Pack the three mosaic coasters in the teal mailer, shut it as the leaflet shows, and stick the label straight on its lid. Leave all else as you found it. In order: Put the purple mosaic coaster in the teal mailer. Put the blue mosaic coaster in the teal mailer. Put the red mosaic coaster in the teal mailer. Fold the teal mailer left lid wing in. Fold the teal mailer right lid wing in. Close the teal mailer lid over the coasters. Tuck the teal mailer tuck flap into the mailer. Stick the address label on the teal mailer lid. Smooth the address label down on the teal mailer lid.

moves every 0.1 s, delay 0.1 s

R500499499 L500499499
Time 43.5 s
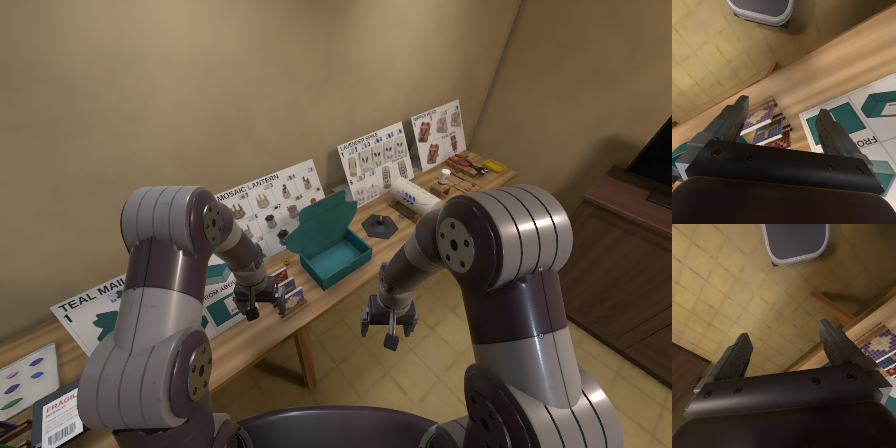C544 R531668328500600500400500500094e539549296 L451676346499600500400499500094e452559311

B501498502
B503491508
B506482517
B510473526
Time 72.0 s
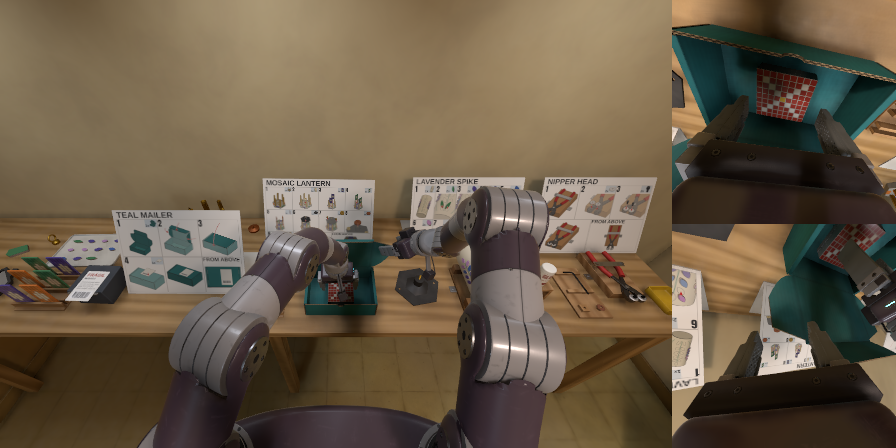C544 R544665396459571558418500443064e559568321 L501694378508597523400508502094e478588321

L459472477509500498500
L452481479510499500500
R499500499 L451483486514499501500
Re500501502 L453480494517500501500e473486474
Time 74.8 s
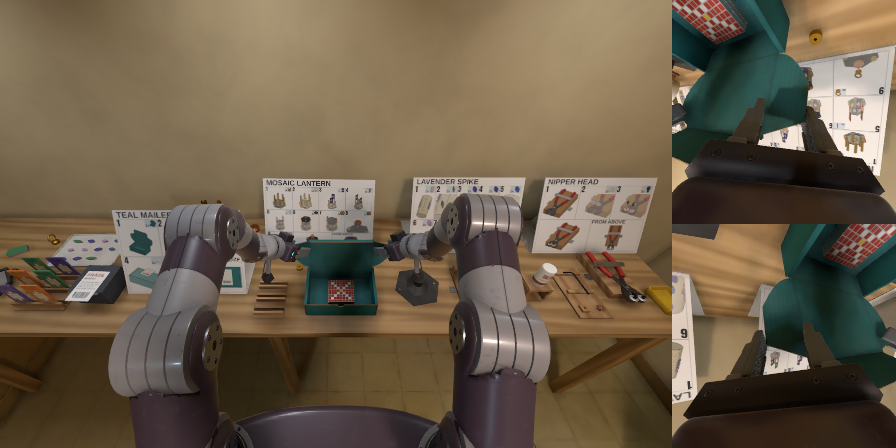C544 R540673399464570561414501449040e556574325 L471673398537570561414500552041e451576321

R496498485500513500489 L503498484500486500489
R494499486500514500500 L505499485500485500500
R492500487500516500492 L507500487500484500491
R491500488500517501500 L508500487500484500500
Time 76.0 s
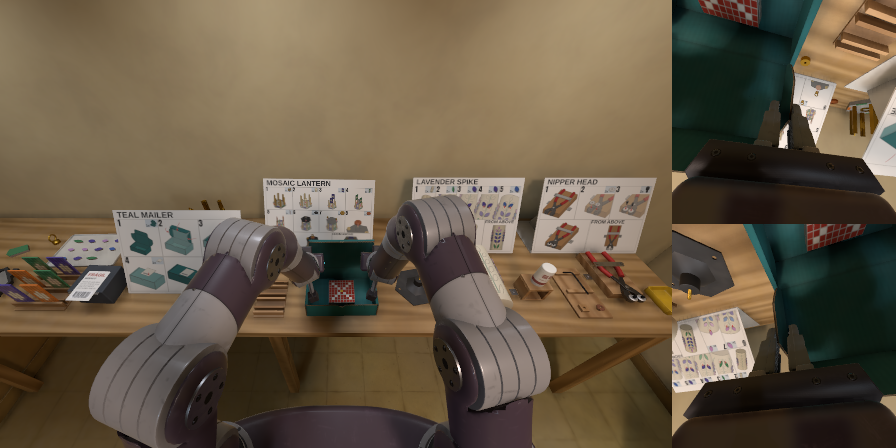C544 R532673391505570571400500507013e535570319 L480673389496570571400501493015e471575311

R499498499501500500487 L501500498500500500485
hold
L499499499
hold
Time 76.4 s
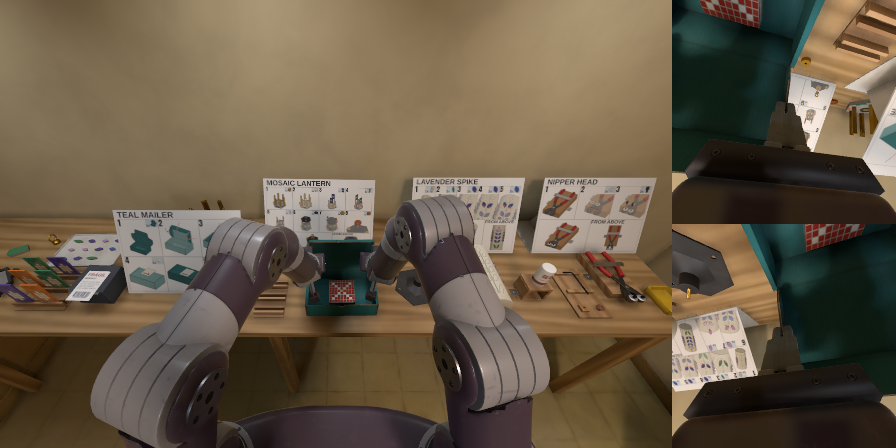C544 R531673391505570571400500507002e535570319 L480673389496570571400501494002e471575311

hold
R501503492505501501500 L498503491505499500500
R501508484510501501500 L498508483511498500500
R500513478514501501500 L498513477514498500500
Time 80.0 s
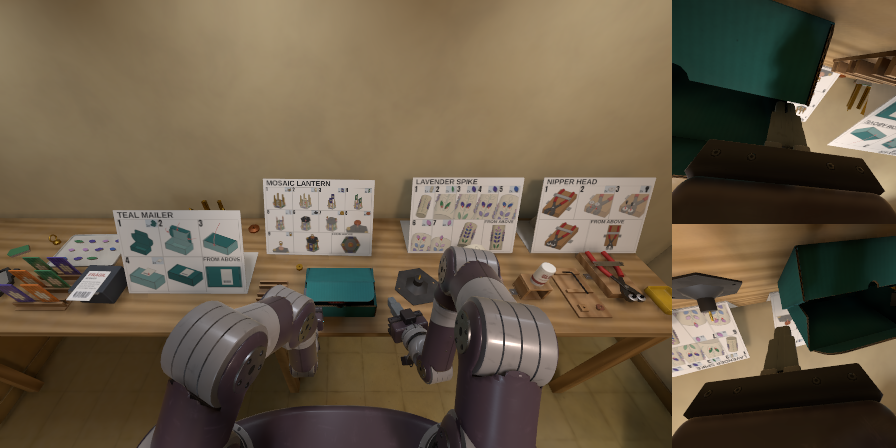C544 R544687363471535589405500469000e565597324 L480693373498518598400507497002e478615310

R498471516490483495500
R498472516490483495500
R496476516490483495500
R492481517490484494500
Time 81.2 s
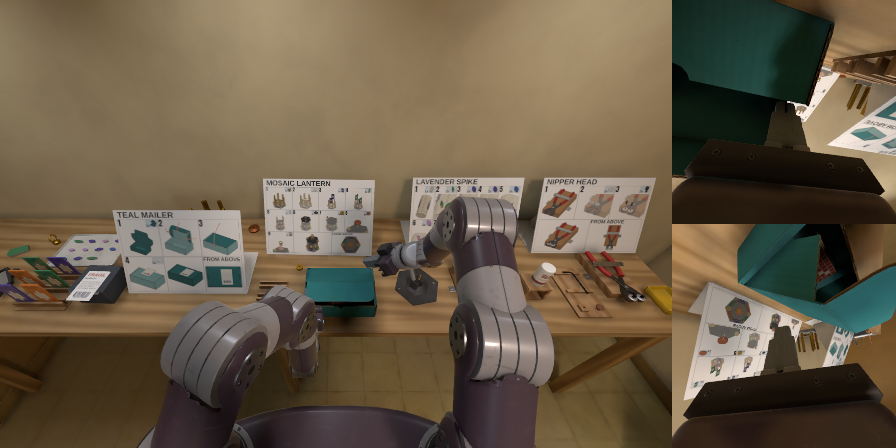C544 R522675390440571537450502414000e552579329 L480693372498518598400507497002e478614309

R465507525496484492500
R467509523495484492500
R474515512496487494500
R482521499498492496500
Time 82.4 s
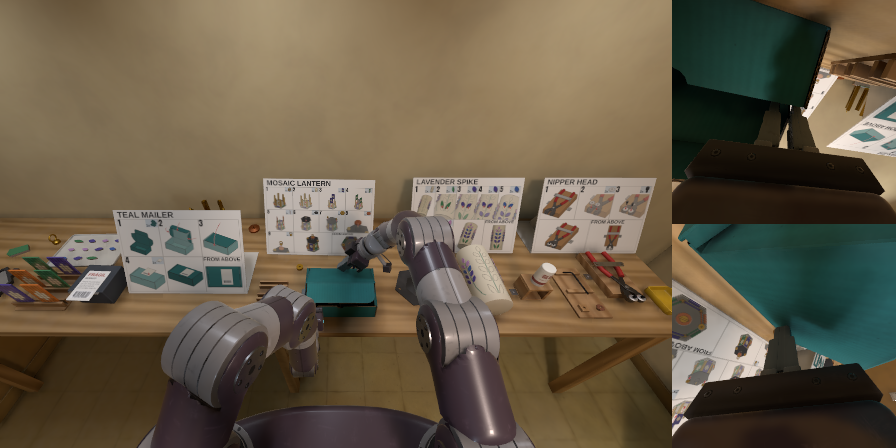C544 R505691394444582513476500403000e541595336 L480694372498520598400507496016e479614309

L500498485499500500500
L499497473
Re501503501 L499497467e511498491
Re500503500 L496497466500501500492e512499494
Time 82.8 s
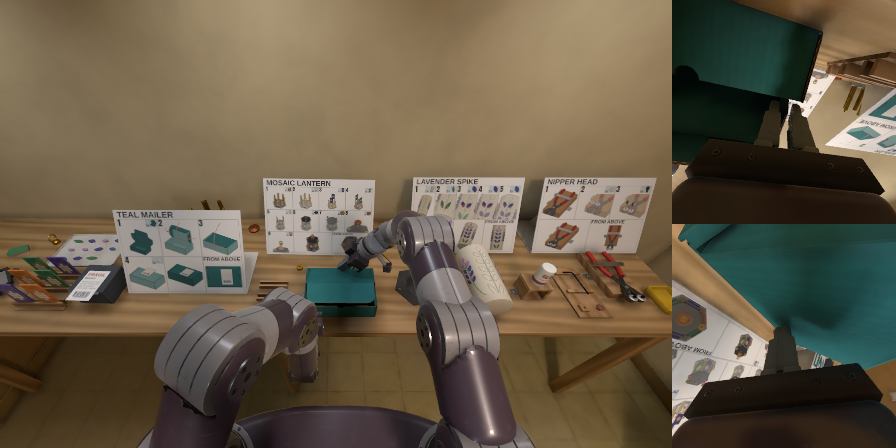C544 R505690394444582514476500403000e541595336 L480693365498521598400507496016e481612305

Re500503499 L481495474497502503500e495493507
Re500503499 L465490484494503505495e471483516
L465479490493503504500
L476467494493502503500
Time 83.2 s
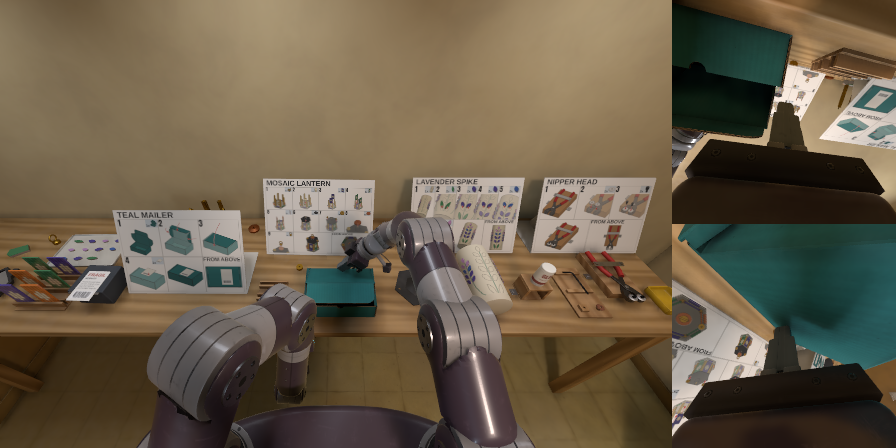C544 R505691394444582513476500403000e541596336 L470691355500527596400502499000e473605309

L491458498493501502500
L503453501494500500500
L517458502495500500500
L529466503496500500500
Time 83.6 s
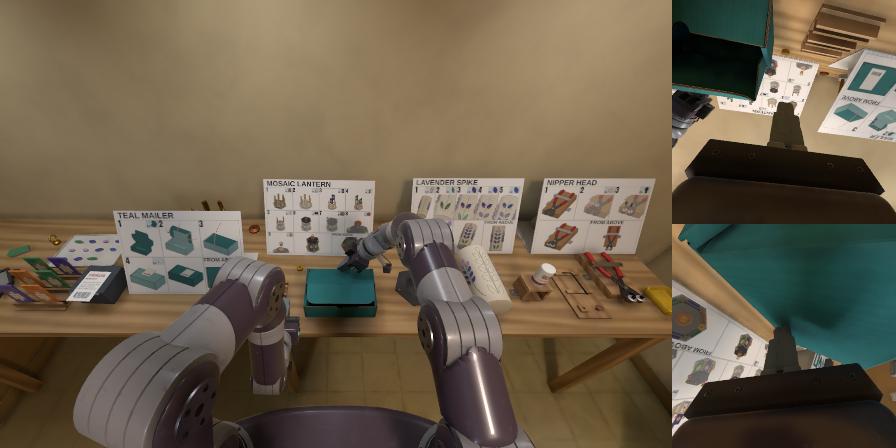C544 R505691394444582513477500403000e541596336 L468673354501537593400501501000e470581303

L541482502497500500500
L548495502
L551502501499500500500
L551503500499500499500
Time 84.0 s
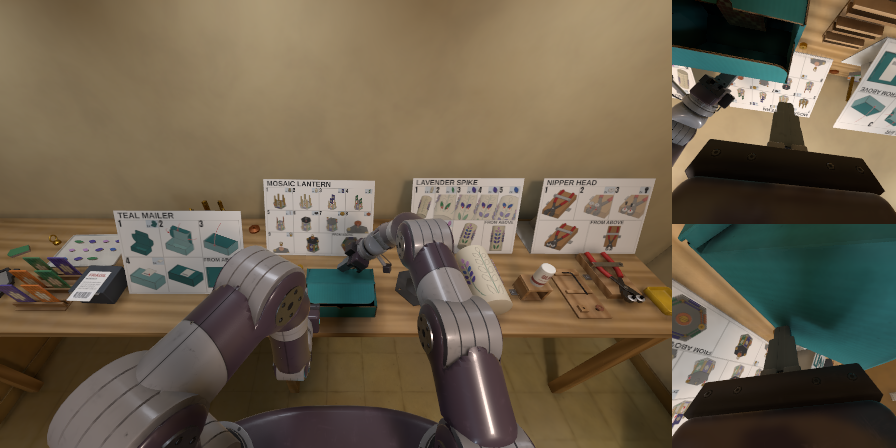C544 R505691394444582514476500403000e541596336 L485667355501540592400500501000e484576296

L549503499
L544503499499500500500
L529502499
L514500500499501500500
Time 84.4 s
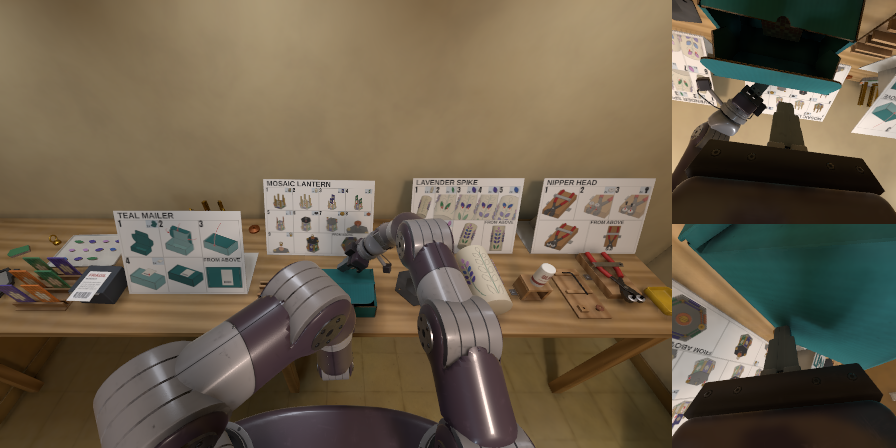C544 R505691394444582514476500403000e541596336 L505669355500541591400500500000e494578292

hold
hold
hold
hold
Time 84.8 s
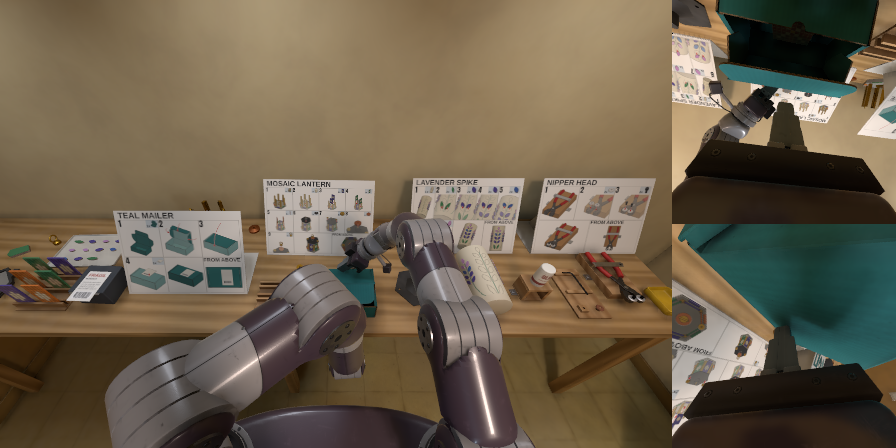C544 R505691394444582514476500403000e541596336 L507669355501542591400500501000e494578292

R500504496 L506521500499499500500
R500505495 L511540500
L509537502501500500500
R500503497 L503522503503501500500
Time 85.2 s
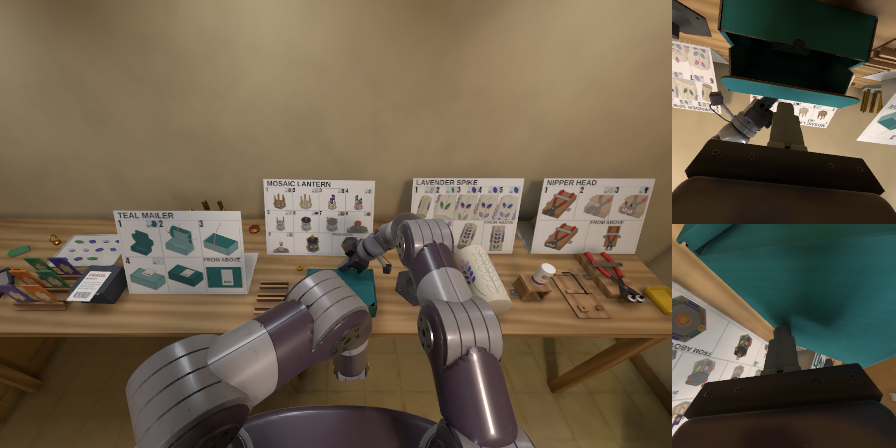C544 R505692394444582514476500403000e541596336 L510679356499543590400500499000e500589295

L499515505507501499500
L499512508510500500500
L499511510513500500500
L499508512514500500500
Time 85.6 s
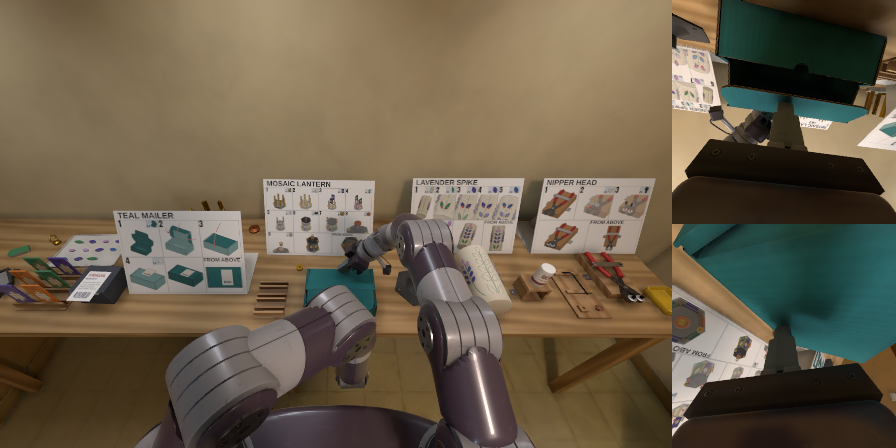C544 R505692394444582513476500403000e541597336 L510686359500532595400500499000e502602298

L499506512513500500500
L499504512512500500500
L499502511509500500500
L499500510506500500500
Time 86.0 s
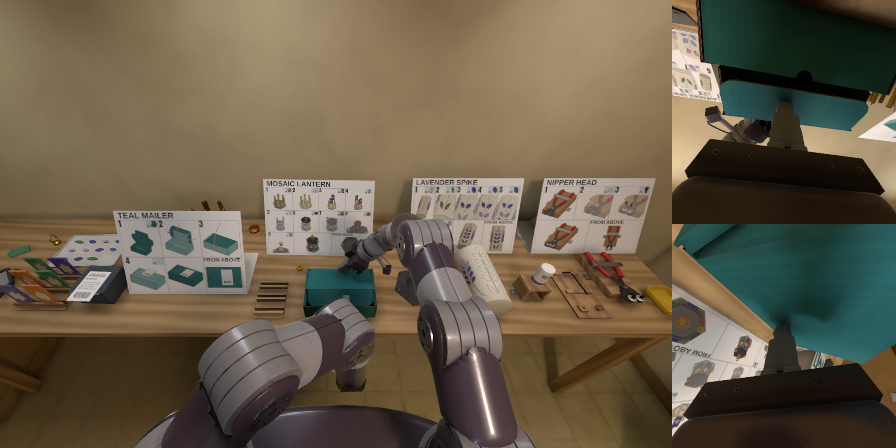C544 R505692394444582514476500403000e541597336 L510689364500514599400501500000e502614300

L499499507
L499499504501500500500
hold
hold
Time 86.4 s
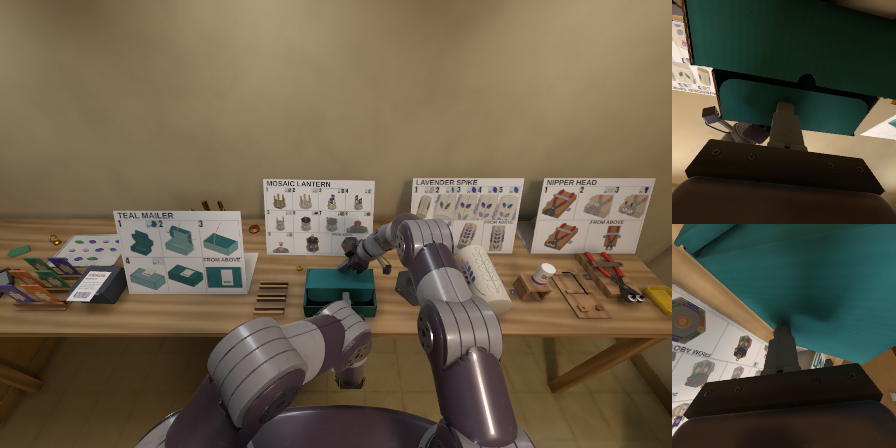C544 R505692394444582514476500403000e541597336 L510689366500511599400501500000e502615301

R499503496 L501504500502500500500
R499505495 L502508499504501500500
R499507495 L502510498
R499507495 L501510497
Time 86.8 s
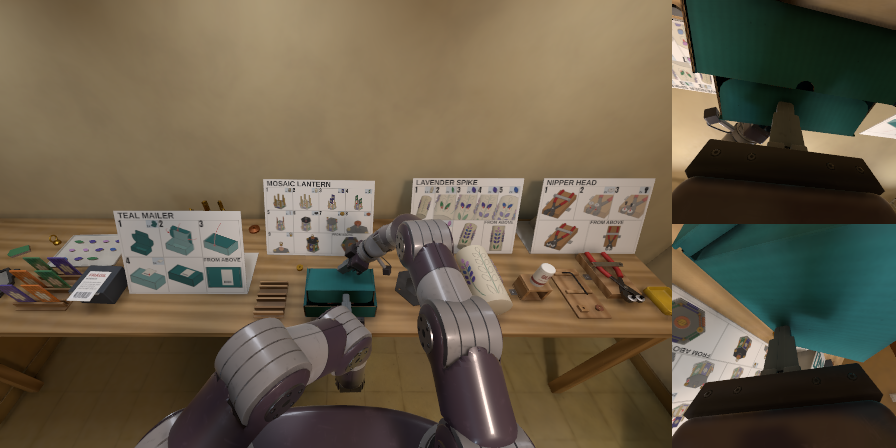C544 R505693393444582514476501403000e541597337 L510691366501507600400501501000e503620301

R499507495 L501508497
R499508495 L501506497
R499507495 L501503499
R499507495
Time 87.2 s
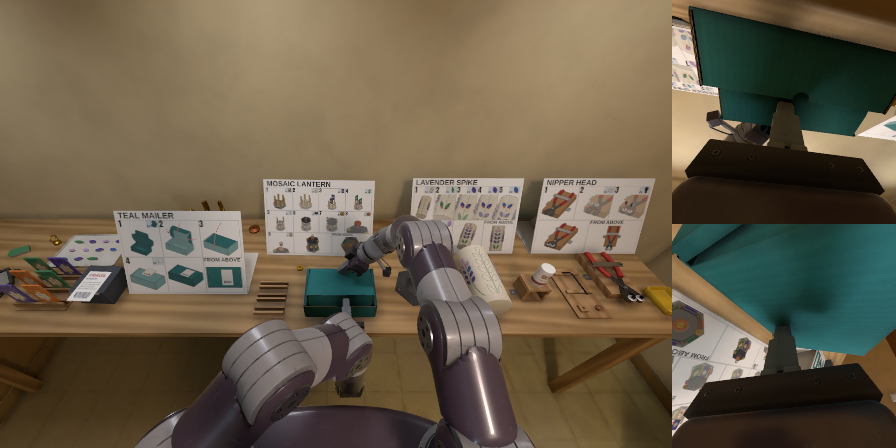C544 R505694393444582514476501403000e541598337 L510695364501507600400501501000e503623300

hold
hold
R499506494 L494495488498500496500
R499507493 L486492476497499491500
R499510493 L473491476496498487500
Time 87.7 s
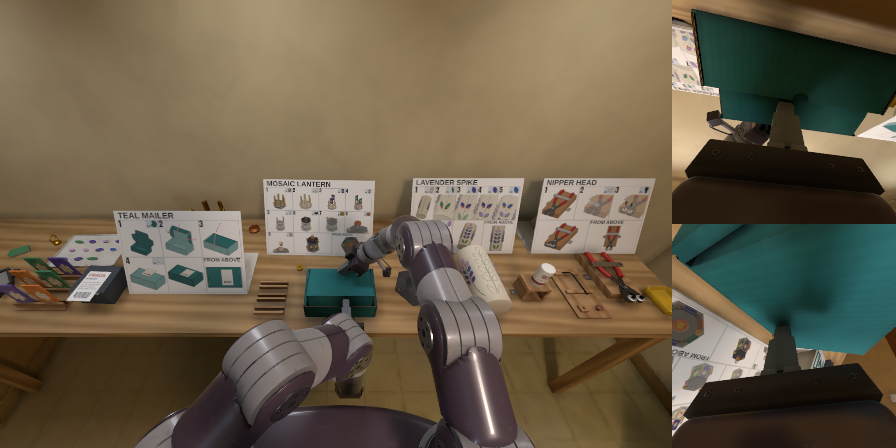C544 R505695392444582514476500403000e541598336 L509694361501509600400504501000e503620297

R499511494 L461491483497497484500
R499513495 L452491492498497482500
R499512496 L446492498499497482500
R499511496 L444493500499496482500
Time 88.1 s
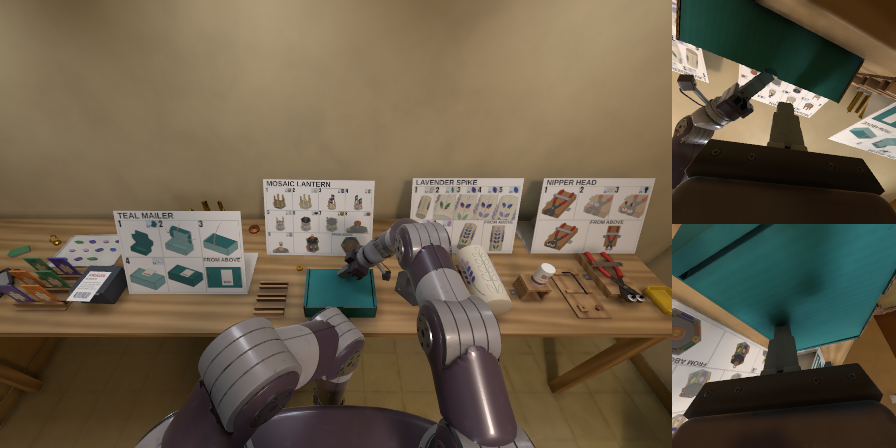C544 R505697392444582514476501403000e541600337 L492690356500514599404528497000e493614302

R499512496 L443494500499496481500
L444494500499496481500
R499510496 L445494500499497481500
R502501498498502498500 L445494501498497481500
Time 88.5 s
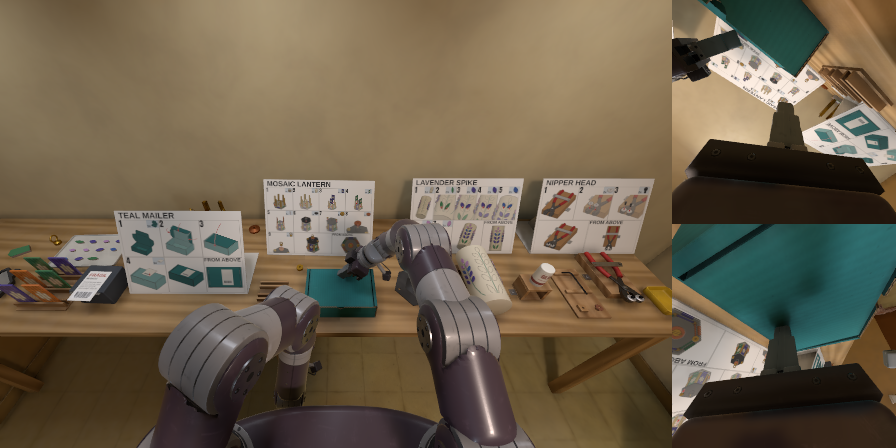C544 R505697393444581514476501403000e541600338 L469688356499516599415553491000e470612312

R505491499498505496500 L446494501498496481500
R510480501498506496500 L445493499499496481500
R514472502499505497500 L446492498500497481500
R521473501 L449492497499497482500
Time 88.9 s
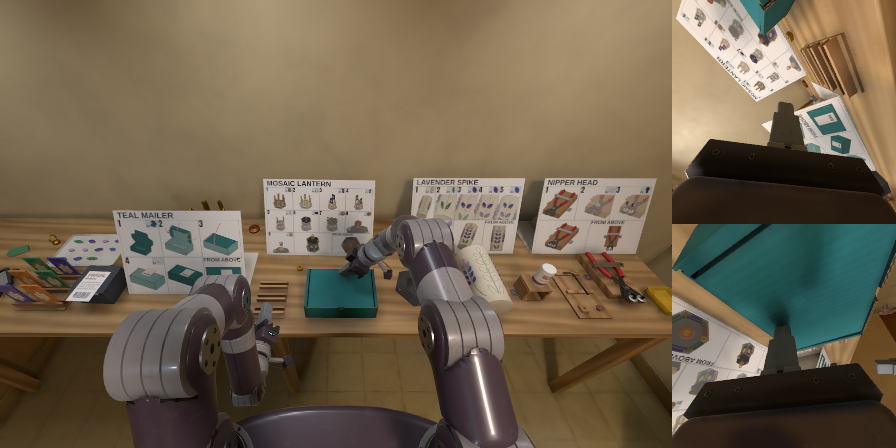C544 R508692392448584516470500405000e542592334 L446685355499519598434574485000e439607310

R525477501 L454493499499497484500
R520485501 L470495499499498490500
R512493500 L485498500500499495500
hold
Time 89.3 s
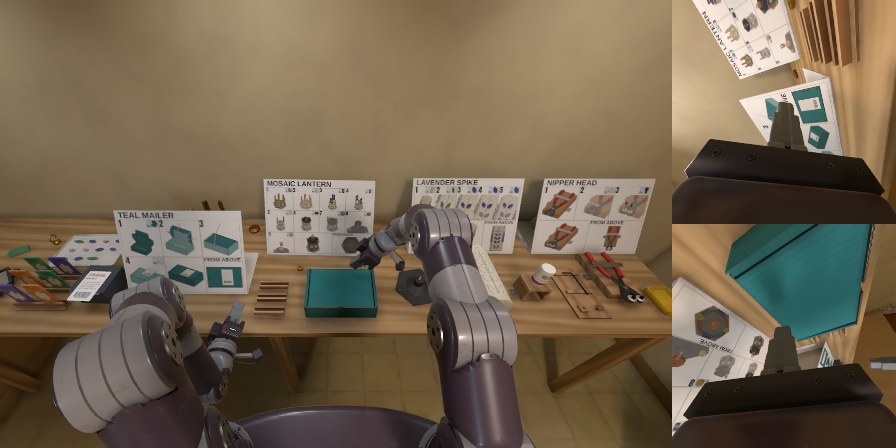C544 R516684393449585516469500405000e547587334 L430683355500521598450585482000e424604305

hold
R500498499 L500499499
hold
hold
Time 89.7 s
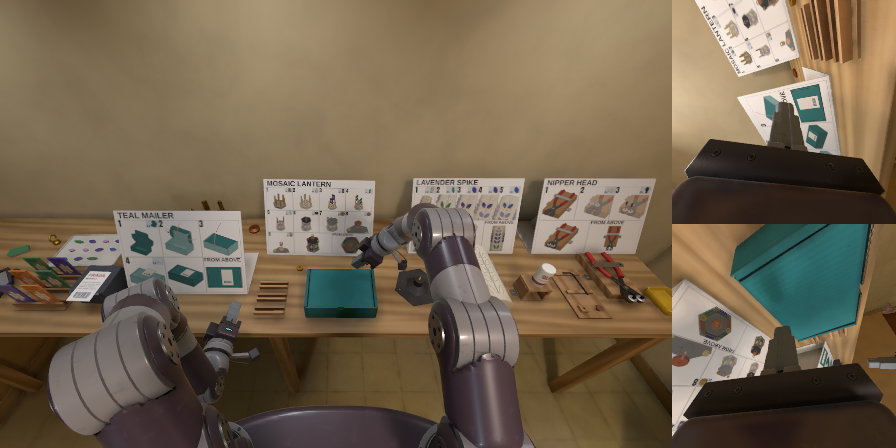C544 R517684393449585516469500405000e547587333 L429683355500520598450585482000e423604305

B499506500
B497517500
B496530500
B494541499
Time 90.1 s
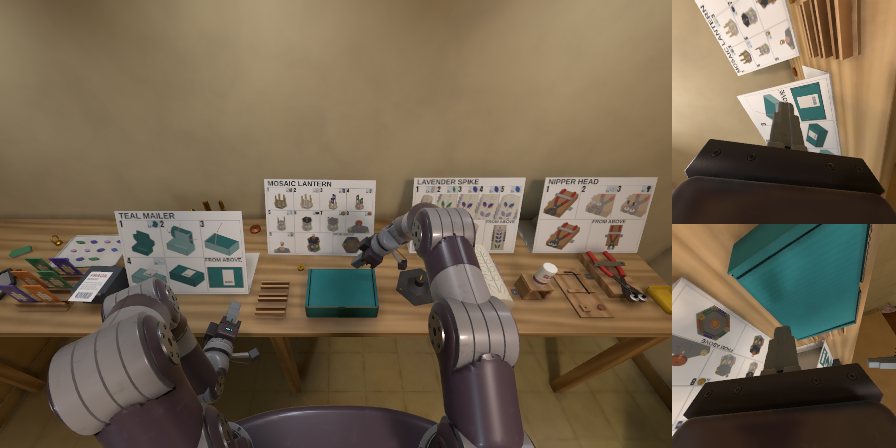C544 R516684392449584516469499405000e543587333 L428683355500520598450585482000e419604304

B492551499
B491558500
B490563500
B490566499
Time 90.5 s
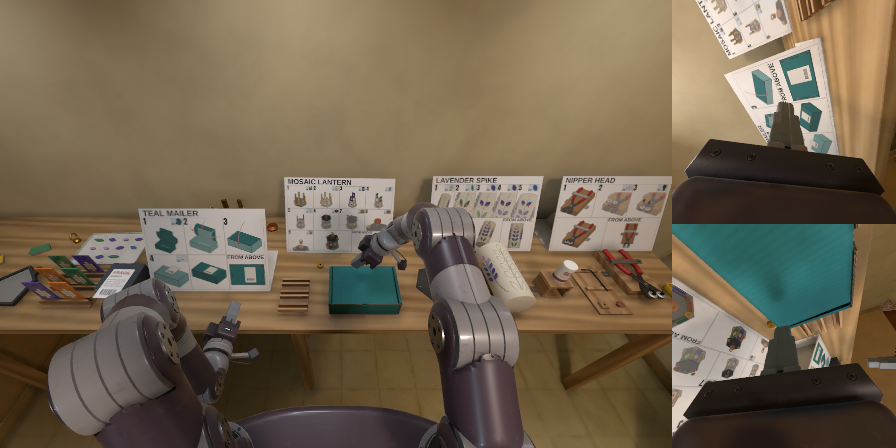C544 R517684393449585516469500405000e543587333 L429683355500520598450585482000e420604305

B490566499
B491562500
L501499499 B491557500
B493549500
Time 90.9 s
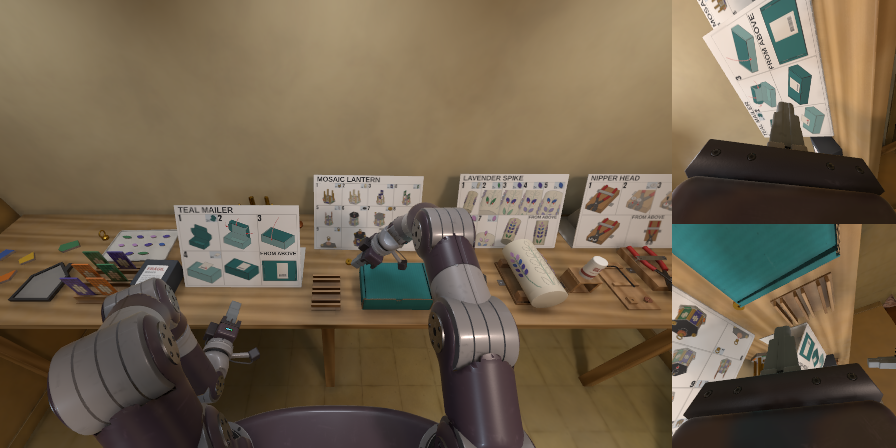C544 R517684393450585516469500405000e545587333 L429683355500520598451585482000e422604305

B494540500
B496529500
B497517500
hold
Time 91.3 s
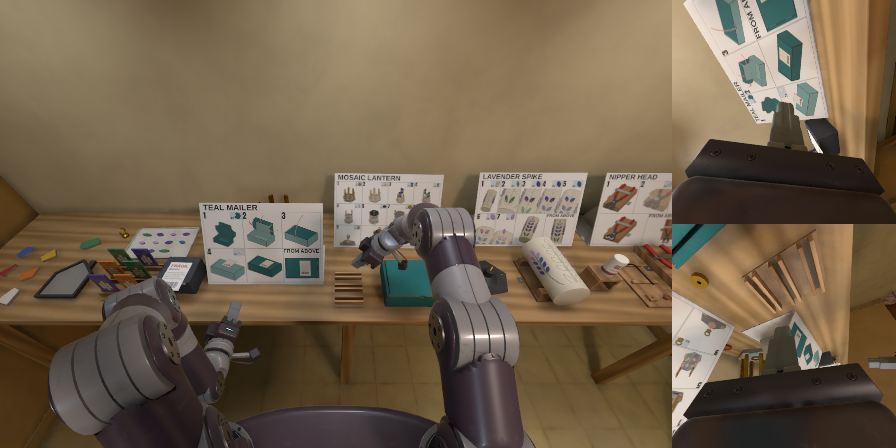C544 R518684393450585516469500405000e548587334 L430683355500520598450585482000e425604305

hold
hold
hold
R498499499
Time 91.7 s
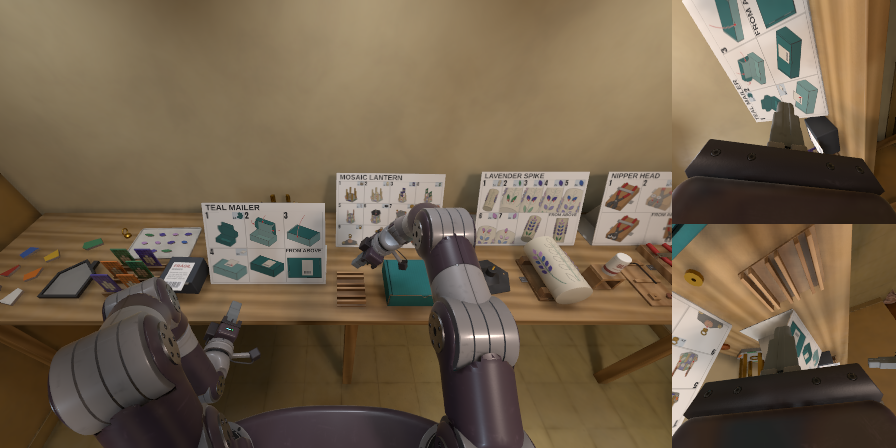C544 R517684393449585516469500405000e546587333 L429683355500520598450585482000e423604305

hold
hold
hold
L480502504501499495510
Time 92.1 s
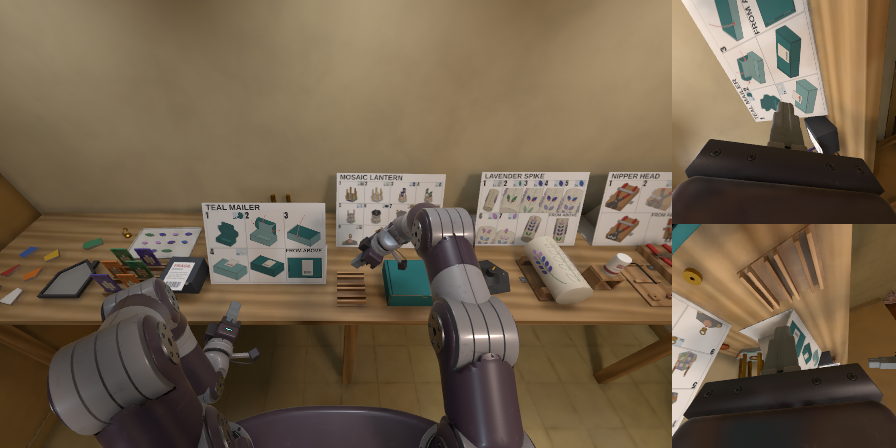C544 R517684393449585516469500405000e547587333 L429683355500520598450585482000e424604305

L458505508501498490500
L446506510501498488500
L447506510501498488505
L448506510501498489500
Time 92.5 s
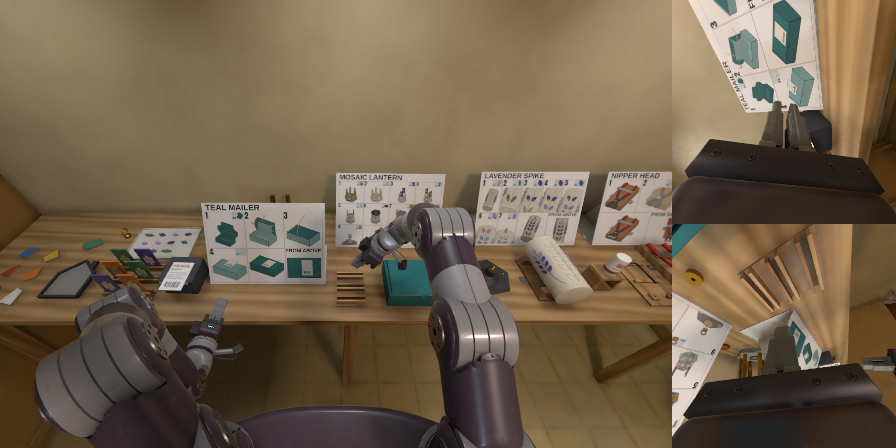C544 R517684393449585516469500405000e547587333 L412685359501519598463591483015e410607300

L449505510500497489505
L448505510500497488500
L449505510501497488505
L448505510501497489500
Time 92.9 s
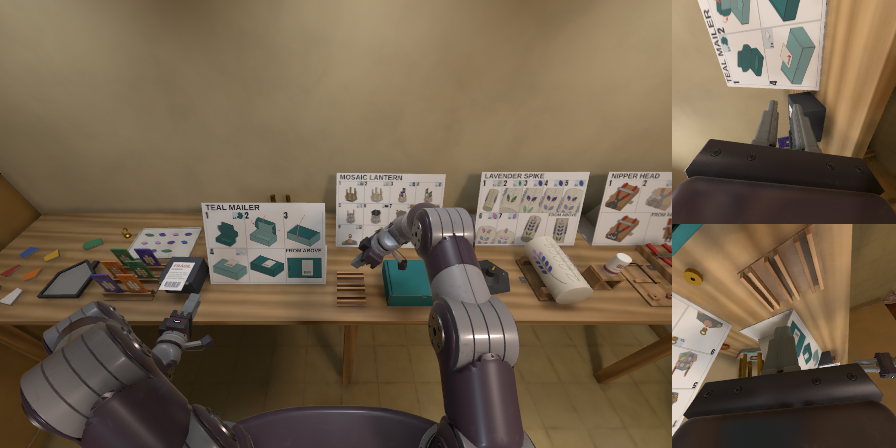C544 R517684393449585516469500405000e547587333 L389689364501518598479596482025e400612296

L449505510501497489505
L452505510500498489500
L457504509500498490500
L471502505500498494500
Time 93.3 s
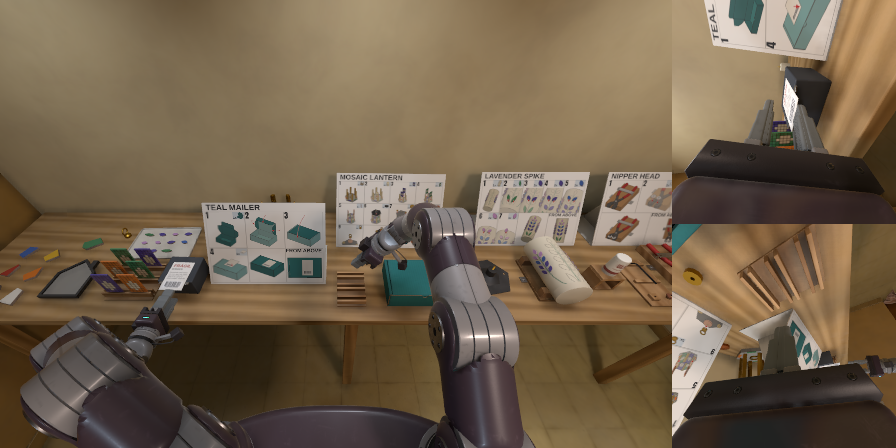C544 R517684393449585516469500405000e547587333 L368692368501517598495598483030e393621294

L487500502500498497500
hold
L501498500
hold
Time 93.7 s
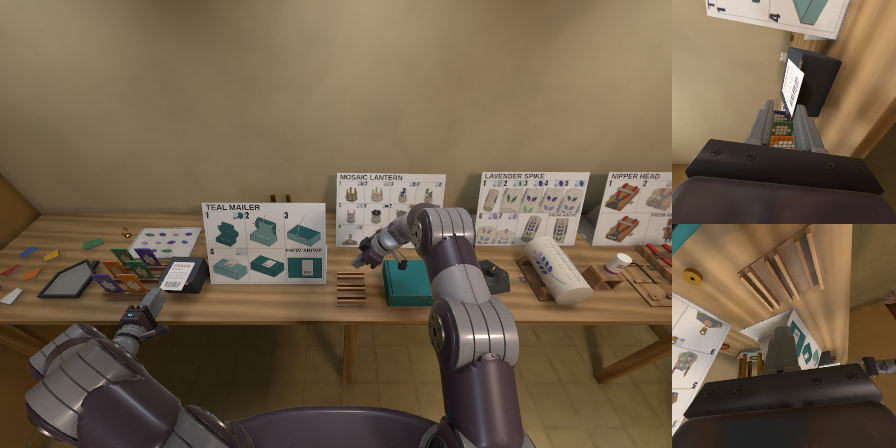C544 R517684393449585516469500405000e547587333 L362692369500518598500598482030e392623294

hold
hold
hold
L502498499
hold
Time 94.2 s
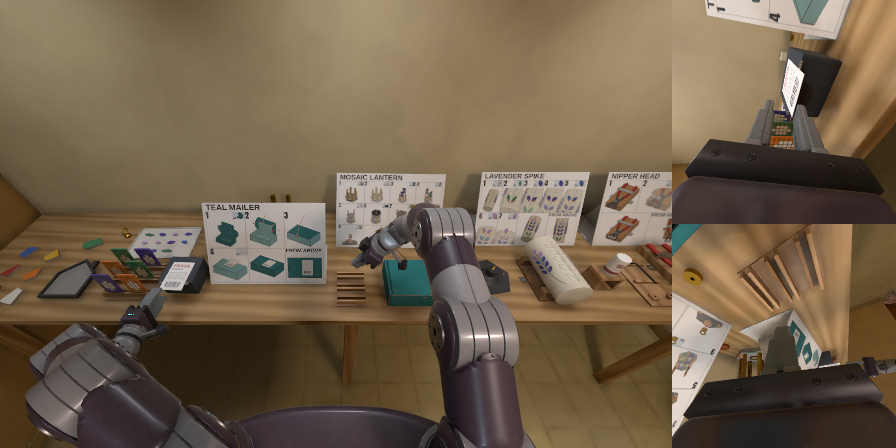C544 R517684393449585516469500405000e547587333 L363692369500518598500598482030e392622294

hold
L501498499
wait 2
L507508508505503500500
L512517516509506500500
L511516520508504500500
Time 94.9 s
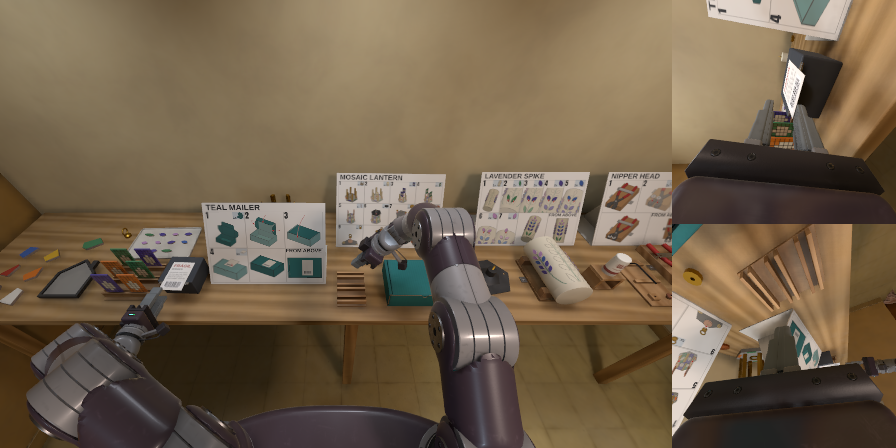C544 R517684393449585516469500405000e547587334 L364695372503513599500599487030e393631296

L506508519
L503501513501500500500
L502498505500500500470
hold
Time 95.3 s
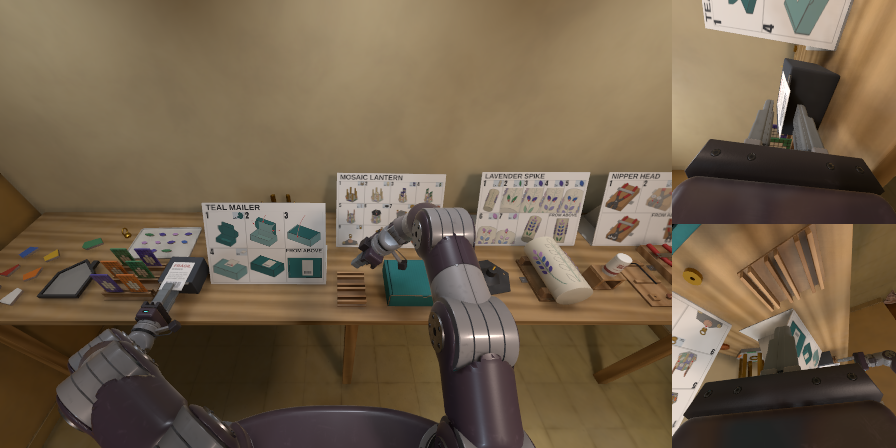C544 R517684393449585516469500405000e547587333 L366698378506508599500600492030e395636298

L501498500
L501498500
L501496500499500501500
L501489501496500501500
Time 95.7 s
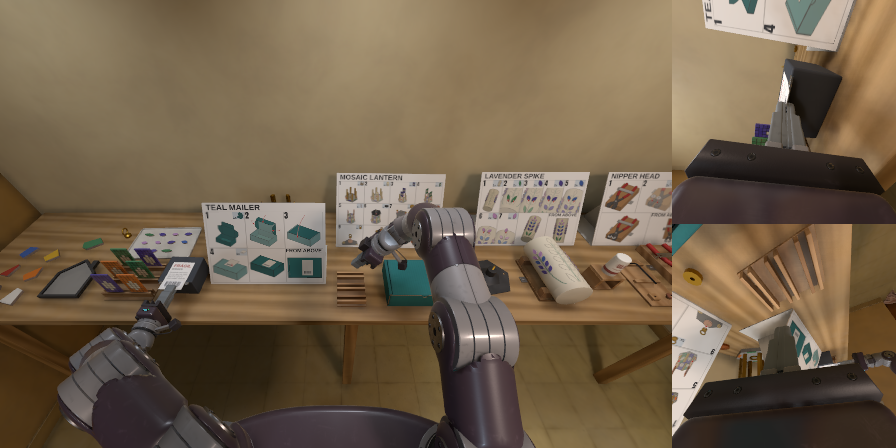C544 R517684393449585516469500405000e547587333 L366698379505509599500600491000e395635299

L501481501494500501500
L501472500494500501500
L504466498495500500500
L515465490
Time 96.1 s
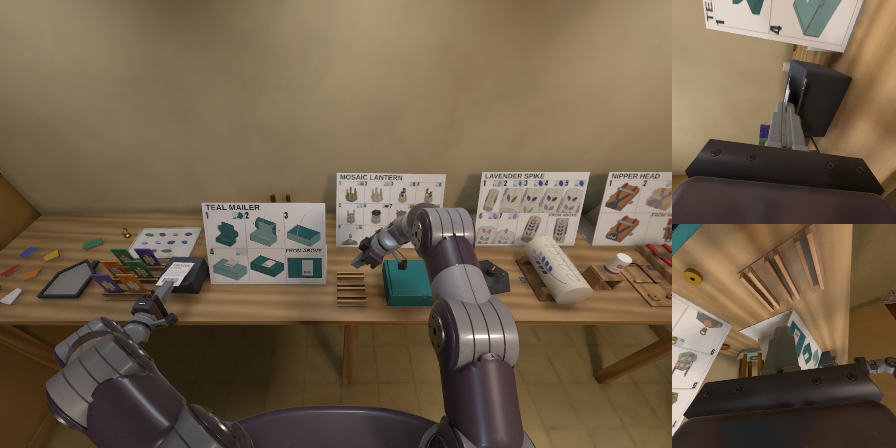C544 R517684393449585516469500405000e547587333 L366689379505516599499599484000e394620300

L528470481
L540478475
L547486475
L552491480
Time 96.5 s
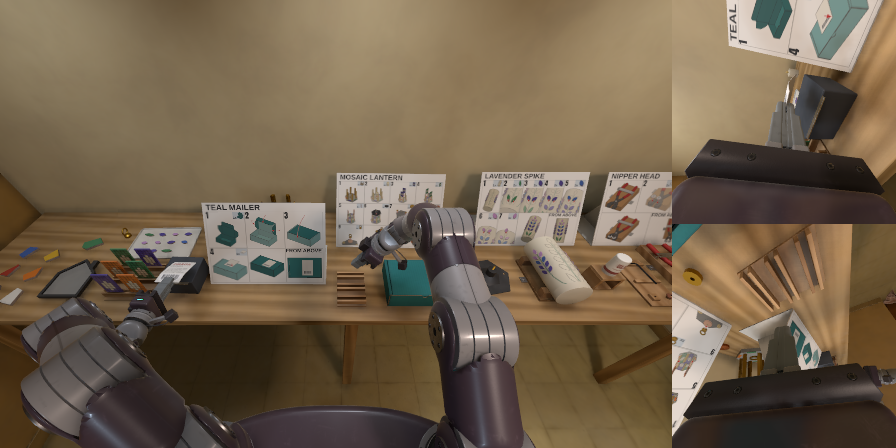C544 R517684393449585516469500405000e547587333 L379679371504518598500598482000e399604298

L554494488501500501500
L557497495
L558499498500500500500e531495514
L558499499500500500500
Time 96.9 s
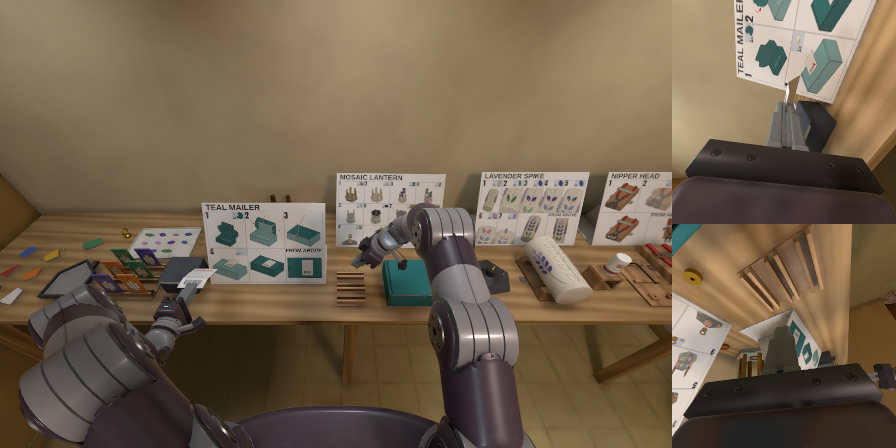C544 R517684393449585516469500405000e547587333 L401677367504517598499598483000e409599302

L558499500
L556499500
L556499500500500500500
L556499500500499500500
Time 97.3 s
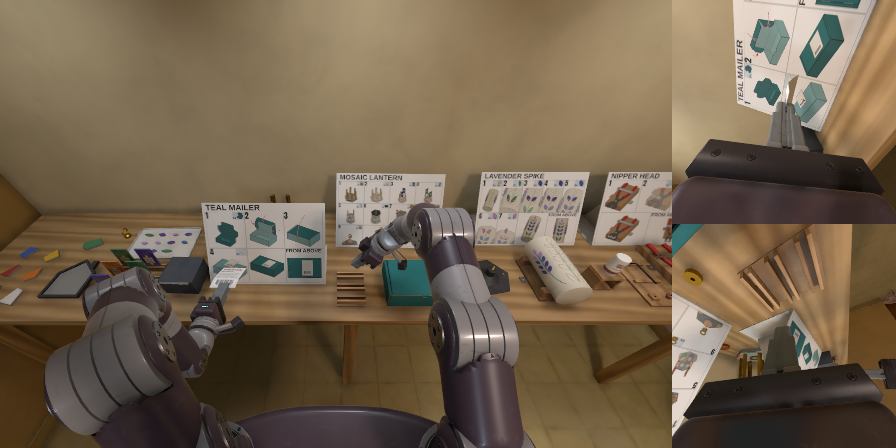C544 R517684393449585516469500405000e547587333 L425677367503518598500598482000e426599310

L556498500501499501500
L557498499
L556498500
L556499500
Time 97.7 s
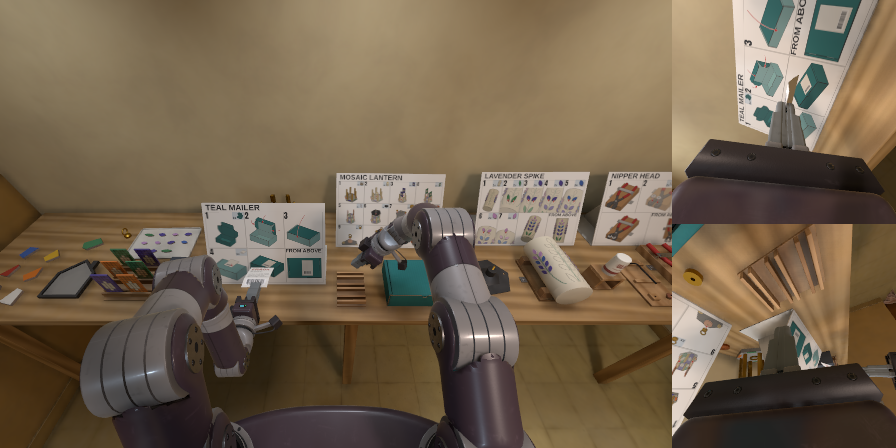C544 R517684393449585516469500405000e547587333 L448677367502518598499598482000e450599316

L556499500501499500500
L556499500
L556499500500499500500
L556499500
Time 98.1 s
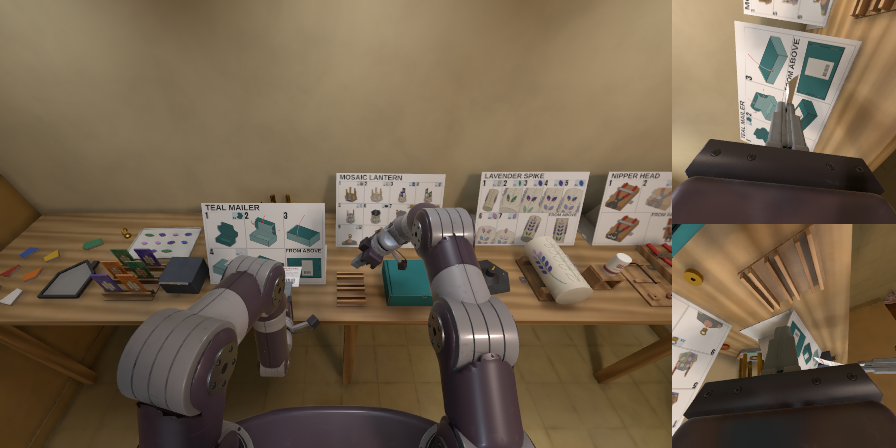C544 R517684393449585516469500405000e547587333 L472677368500517599500599483000e476599313

L552499500
L533499499500500499500
L512499499
hold
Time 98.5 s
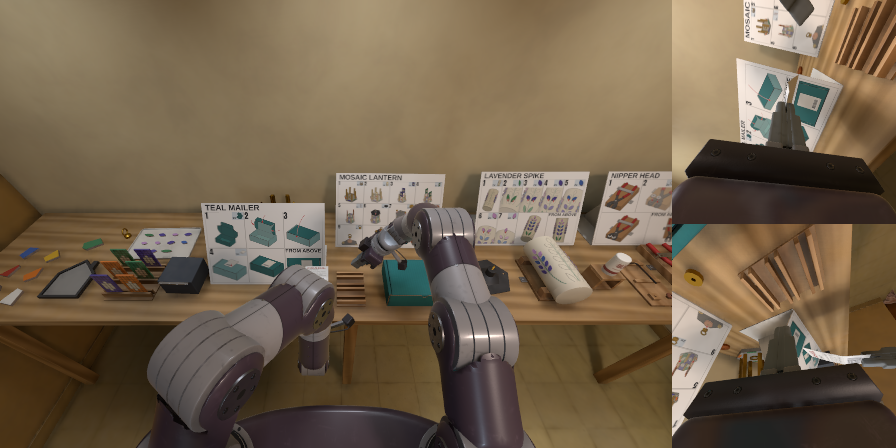C544 R517684393449585516469500405000e546587333 L489677368500517599500599483000e487599308

hold
hold
hold
L499499499
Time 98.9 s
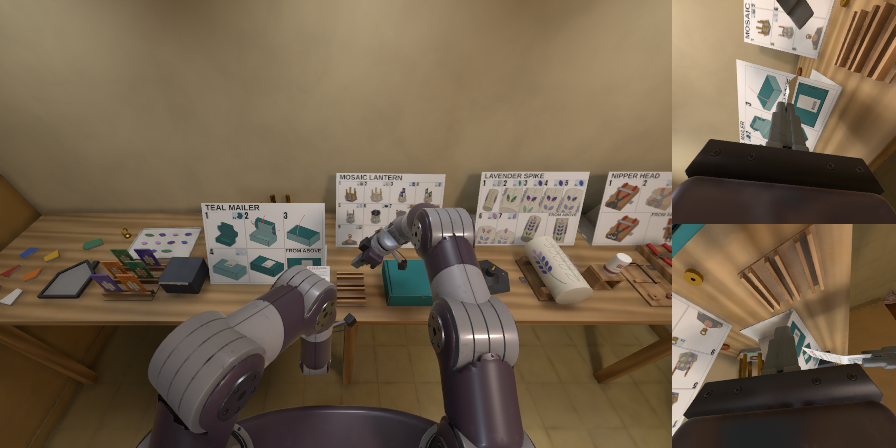C544 R517684393449585516469500405000e547587333 L489677368500517599500599483000e488599308

L498499499
hold
hold
hold
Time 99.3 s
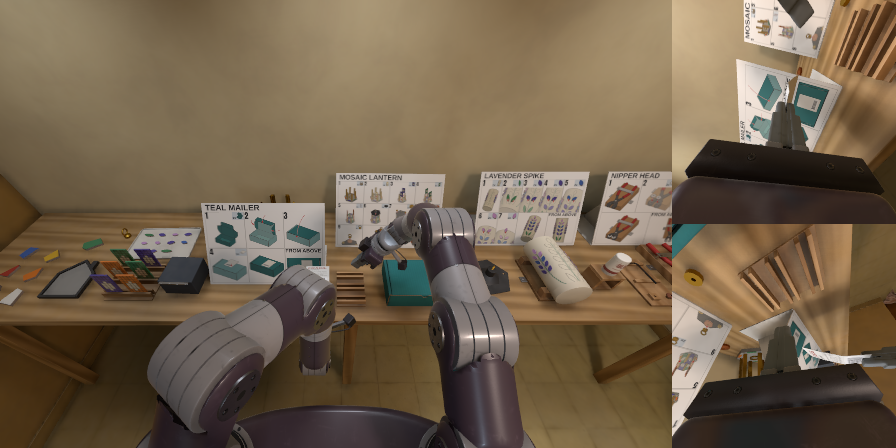C544 R517684393449585516469500405000e547587333 L489677368500517599500599483000e487599308

B500497500
B501489500
B503477500
L503499500500499501500 B504465500
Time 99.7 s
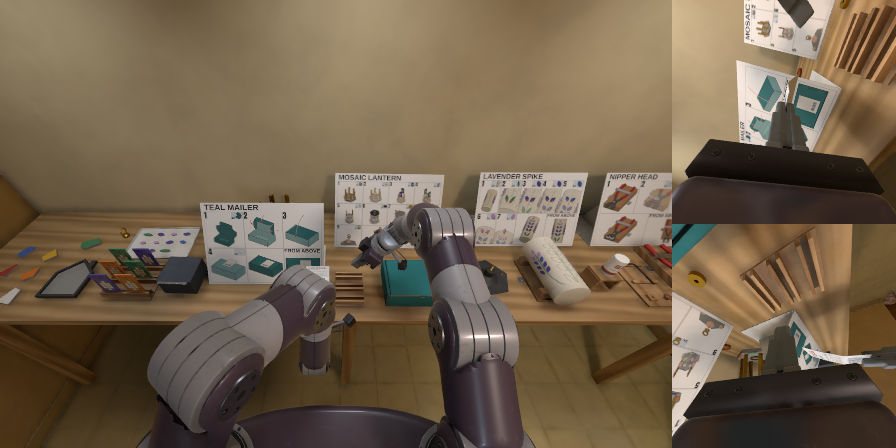C544 R518684393450585516469500405000e549587334 L490677369500517599501599483000e489599308

B505454499
B506445499
B507439499
B508435499
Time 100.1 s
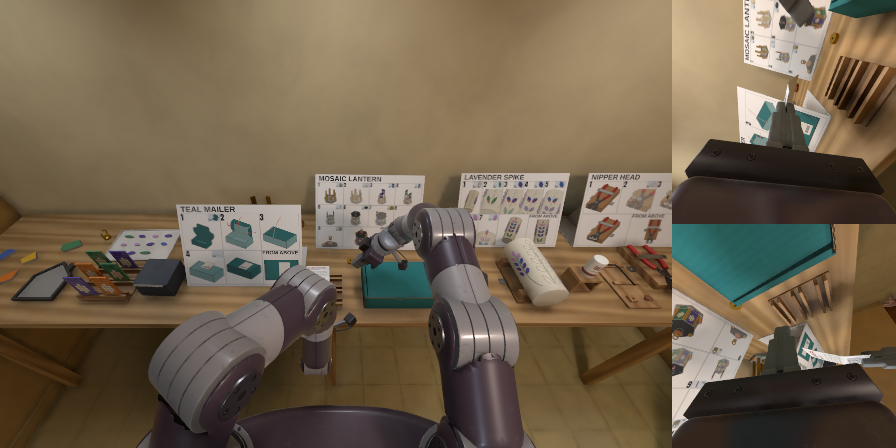C544 R517684393449585516469500405000e547587333 L489677369499517599500599483000e488599308

B508433499
B508435500
B507440500
B506445499
